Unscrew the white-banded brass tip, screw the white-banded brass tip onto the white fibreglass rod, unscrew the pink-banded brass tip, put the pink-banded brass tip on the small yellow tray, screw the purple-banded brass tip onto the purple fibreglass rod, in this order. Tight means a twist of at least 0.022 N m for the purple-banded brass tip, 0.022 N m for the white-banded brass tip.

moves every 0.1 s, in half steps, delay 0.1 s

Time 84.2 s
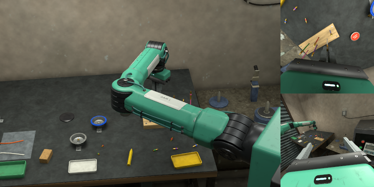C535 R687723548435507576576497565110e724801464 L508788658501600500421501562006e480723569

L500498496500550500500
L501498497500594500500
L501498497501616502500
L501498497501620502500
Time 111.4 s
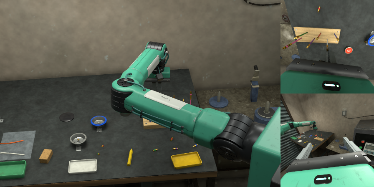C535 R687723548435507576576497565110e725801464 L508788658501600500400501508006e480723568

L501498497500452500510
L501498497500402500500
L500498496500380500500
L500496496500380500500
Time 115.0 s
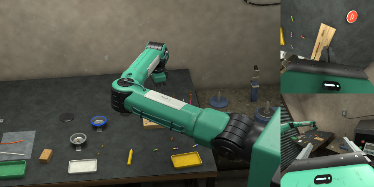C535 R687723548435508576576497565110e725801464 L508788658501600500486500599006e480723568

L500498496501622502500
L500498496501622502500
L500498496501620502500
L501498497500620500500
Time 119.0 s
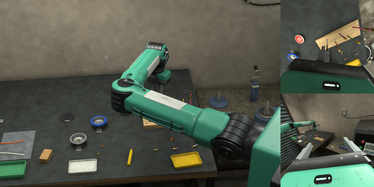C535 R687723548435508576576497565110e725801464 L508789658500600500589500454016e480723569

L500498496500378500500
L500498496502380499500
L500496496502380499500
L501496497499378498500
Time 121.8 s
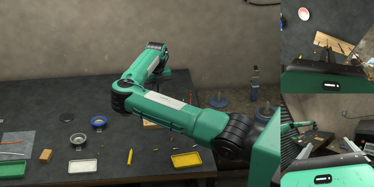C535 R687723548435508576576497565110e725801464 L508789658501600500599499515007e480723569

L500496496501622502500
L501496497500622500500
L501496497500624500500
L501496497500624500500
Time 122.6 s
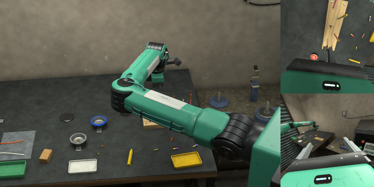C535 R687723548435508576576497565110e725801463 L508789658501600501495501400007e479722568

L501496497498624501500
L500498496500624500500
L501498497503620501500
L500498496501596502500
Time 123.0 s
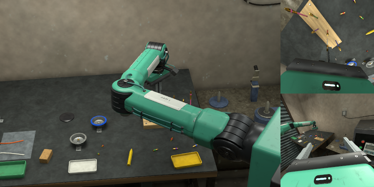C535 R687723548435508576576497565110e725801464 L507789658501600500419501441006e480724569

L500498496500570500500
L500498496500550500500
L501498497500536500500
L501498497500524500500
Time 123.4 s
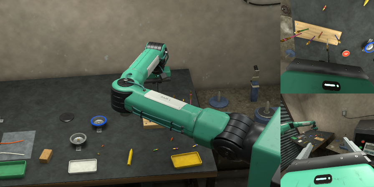C535 R687723548435508576576497565110e725801464 L508789658501600500400501494006e480723568

L501498497500516500500
hold
hold
hold
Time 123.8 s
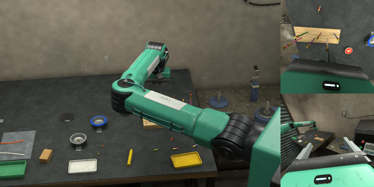C535 R687723548435508576576497565110e725801464 L508789658501600500400501506006e480724569

hold
L500498496500454500510
L500498496500404500500
L501498497500382500500
L501496497502380499500
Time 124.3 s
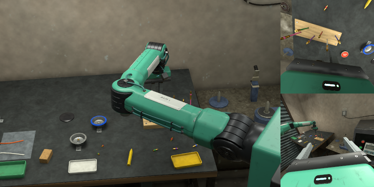C535 R687723548435508576576497565110e725801464 L507789658501600500403500474016e480724569

L501496497502380499500
L500496496500380500500
L501498497499380498500
L501498497500388500484
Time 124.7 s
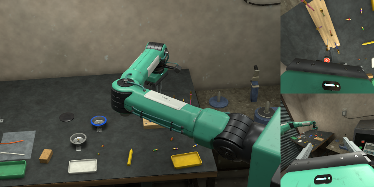C535 R687723548435507576576497565110e725801464 L507789658500600500457500410016e480723569

L500498496500428500500
L501496495502472499500
hold
hold
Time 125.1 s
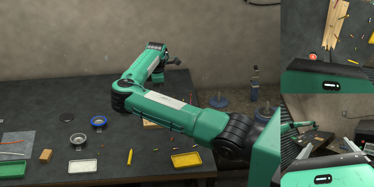C535 R687723548435508576576497565110e725801464 L508789658501600500510500400016e480723568

L501498497
hold
hold
L500498496500506500500
L500498496500538500500
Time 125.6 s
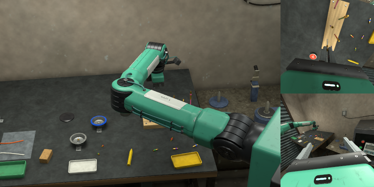C535 R687723548435508576576497565110e725801463 L508789658501600500509500400006e480723568

L501498497500574500500
L501498497501592502500
L500498496501594502500
L500498496501594502500
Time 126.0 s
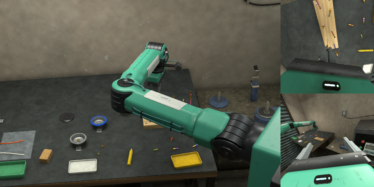C535 R687723548435508576576497565110e725801463 L508789658501600500459501409006e480723569

L501498497500596500500
L501498497500596500500
L501498497500594500500
L500498496501580502500
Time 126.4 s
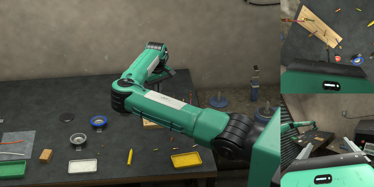C535 R687723548435508576576497565110e725801464 L508789658501600500410501456006e480723569

L500498496501564502500
L500498496500548500500
L501498497500536500500
L501498497500524500500
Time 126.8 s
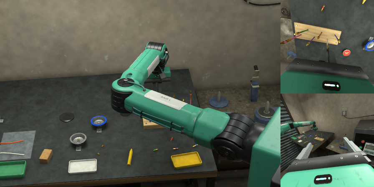C535 R687723548435507576576497565110e725801464 L508789658501600500400501498006e480723568

L501498497500516500500
hold
hold
hold
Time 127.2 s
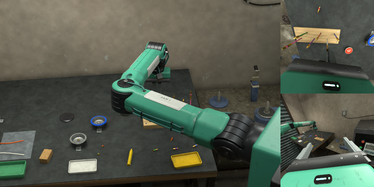C535 R687723548435508576576497565110e725801464 L508789658501600500400501507006e480724569

hold
hold
L501500497
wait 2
L501500497500452500510
L501500497500404500500
L501500497502382499500
L500498496502380499500
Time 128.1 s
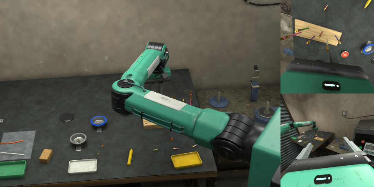C535 R687723549435508576576497565110e725801464 L508789658501600500406500465016e480724569

L500496496500378500500
L501496497500378500500
L501496497500380500500
L500496496502388499484
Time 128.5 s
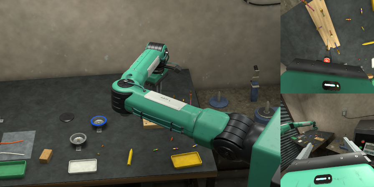C535 R687723548435507576576497565110e725801464 L508789658500600500457500410016e480724569

L500496496502428499500
L500496496500472500500
hold
L502498496500506500500
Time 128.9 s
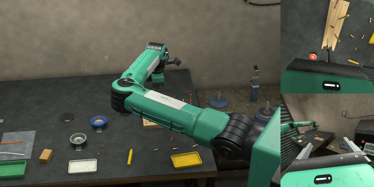C535 R687723548435508576576497565110e725801464 L507789658500600500510500400007e480723569

L502498496500538500500
L502498496500574500500
L501498497500592500500
L500498496500596500500
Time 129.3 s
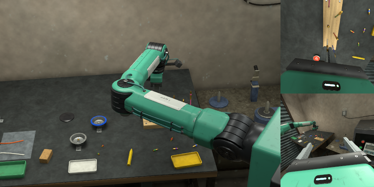C535 R687723548435508576576497565110e725801464 L508789658500600500484500401007e480724569

L500498496500596500500
L501498497500596500500
L501498497500596500500
L501498497500592500500
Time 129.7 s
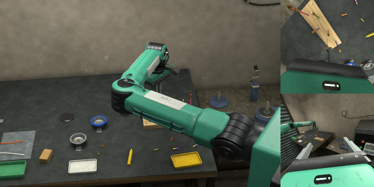C535 R687723548435508576576497565110e725801463 L508789658501600500424500435007e480724569

L501498497503580501500
L501498497503564501500
L501498497500548500500
L501498497500536500500
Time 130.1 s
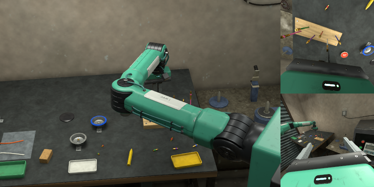C535 R687723548435507576576497565110e725801464 L508789658501600500400501491007e480724569

L501498497500524500500
L501498497500516500500
L501498497500508500500
hold
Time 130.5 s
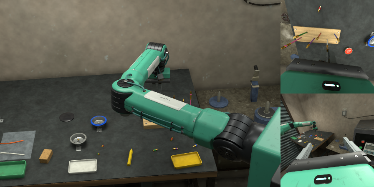C535 R687723548435508576576497565110e725801464 L508789658500600500400500507007e480724569

hold
L501498497500452500510
L501498497500404500509
L500496496502382499500
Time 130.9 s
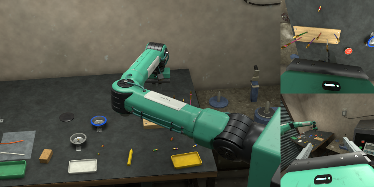C535 R687723548435508576576497565110e725801464 L508789658500600500400500496016e480724569

L500496496502380499500
L500496496500378500500
L501498497499378498500
L501498497501378497500
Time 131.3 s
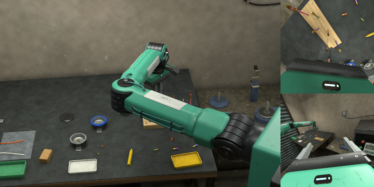C535 R687723548435507576576497565110e725801464 L508789658500600500438500421016e480724569

L501496497500388500484
L500496496500428500500
hold
hold
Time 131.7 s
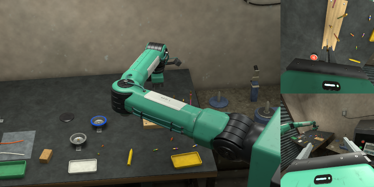C535 R687723548435508576576497565110e725801464 L507789658501600500508500400007e480724569

L501496497500506500500
L501496497501538502500
L501496497501572502500
L501496497500592500500
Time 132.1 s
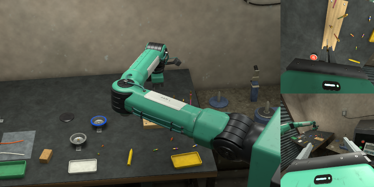C535 R687723548435508576576497565110e725801463 L507789658501600500499500400007e480724569

L501496497500596500500
L501496497502596499500
L501496497502596499500
L500496496501596502500
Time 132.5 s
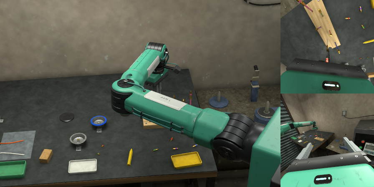C535 R687723548435508576576497565110e725801464 L508789658501600500431501428007e480723569

L500498496501592502500
L501498497500580500500
L502498496500566500500
L501498497500548500500
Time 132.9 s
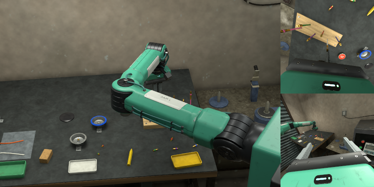C535 R687723548435507576576497565110e725800463 L508789658501600500403501476007e480723569

L500498496500534500500
L500498496500524500500
L500498496501516502500
L501498497500508500500
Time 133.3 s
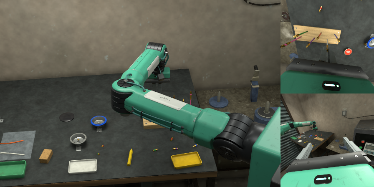C535 R687723548435508576576497565110e725801463 L508789658501600500400501504007e480724569

hold
hold
L501498497502452499510
L501498497502404499509
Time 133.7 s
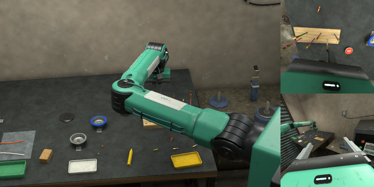C535 R687723548435508576576497565110e725801464 L508789658501600500400501507007e480724569

L501498497500382500500
L501496497500380500500
L500496496500378500500
L500496496500378500500
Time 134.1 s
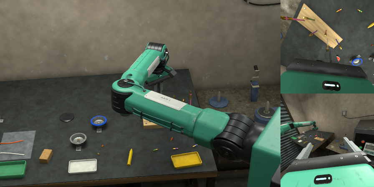C535 R687723548435508576576497565110e725801464 L508789658501600500423500437016e480724569

L500496496499380498500
L501496497501388497484
L501498497502428499500
L500498496501472502500
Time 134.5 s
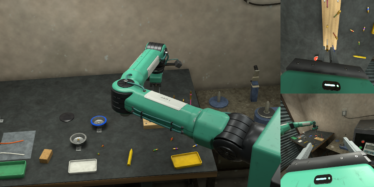C535 R687723548435508576576497565110e725801464 L508789658501600500497500400013e480724569

hold
L501498497500506500500
L501498497500538500500
L501498497500574500500
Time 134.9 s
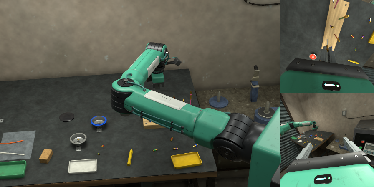C535 R687723548435508576576497565110e725801463 L508789658501600500508500400007e480723569

L501498497500592500500
L501498497500594500500
L500498496501596502500
L501498497503596501500
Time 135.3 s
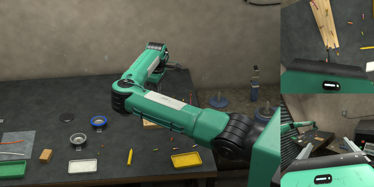C535 R687723548435508576576497565110e725801464 L508789658501600500451500413007e480724569

L501498497500596500500
L501498497500592500500
L501498497500580500500
L501498495500566500500
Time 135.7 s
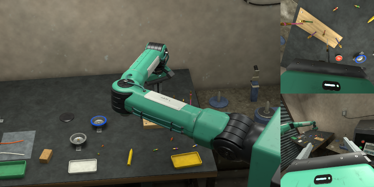C535 R687723548435508576576497565110e725801464 L507789658501600500407501463007e480724569

L500498496501548502500
L501498497500534500500
L501498497500524500500
L501498497500518500500
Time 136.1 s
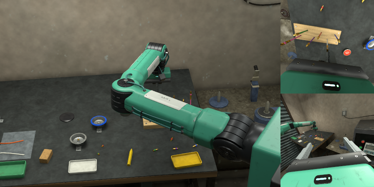C535 R687723548435507576576497565110e725801463 L508789658501600500400501500007e480724569

hold
hold
hold
L501498497502504499512
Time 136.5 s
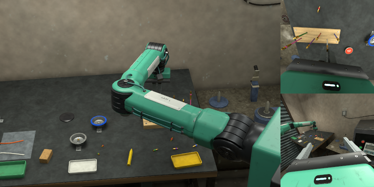C535 R687723548435508576576497565110e725801464 L508789658500600500400500508007e480724569

L501498497502508499517
hold
L500494496
L500488496
